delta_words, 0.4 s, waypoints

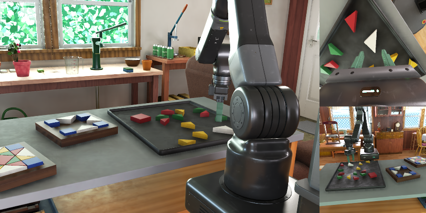R 226 348 1160, -1 100 0, -21 0 -98, 53. Base. Camera 1278, 1 26 96, 100 -2 0

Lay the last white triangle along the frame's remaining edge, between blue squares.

R right 26 down 14 away 3 cw 6
